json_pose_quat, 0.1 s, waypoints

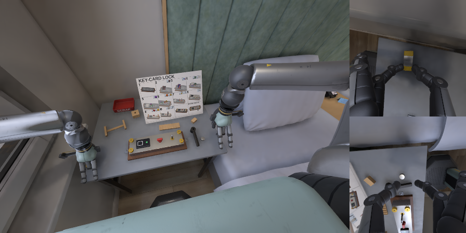R 419 -297 138, 0 -1 -100, -100 -1 0, 30, tips 0 -25 145, 23 102 129, 0 23 147, -23 100 132. L 420 367 26, -9 22 -97, 99 12 -6, 14, tips 0 17 144, 23 -89 140, 0 -15 146, -23 -89 140. Base. Camera 130 -15 657, 63 -13 -77, -20 -98 0
{"right": {"position": [0.419, -0.297, 0.138], "rotation": [0.004, 0.711, -0.704, 0.001], "gripper": 0.030, "thumb": [0.000, -0.025, 0.145], "index": [0.023, 0.102, 0.129], "middle": [0.000, 0.023, 0.147], "ring": [-0.023, 0.100, 0.132]}, "left": {"position": [0.420, 0.367, 0.026], "rotation": [0.107, -0.660, -0.741, -0.052], "gripper": 0.014, "thumb": [0.000, 0.017, 0.144], "index": [0.023, -0.089, 0.140], "middle": [0.000, -0.015, 0.146], "ring": [-0.023, -0.089, 0.140]}, "base": [0.000, 0.000, 0.000]}

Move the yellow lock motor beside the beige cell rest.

{"right": {"position": [0.418, -0.297, 0.139], "index": [0.023, 0.102, 0.130], "ring": [-0.023, 0.103, 0.129]}, "left": {"position": [0.420, 0.367, 0.039], "rotation": [0.105, -0.661, -0.742, -0.050], "gripper": 0.000, "thumb": [0.000, 0.003, 0.139], "index": [0.023, -0.089, 0.141], "middle": [0.000, 0.006, 0.136], "ring": [-0.023, -0.088, 0.141]}}
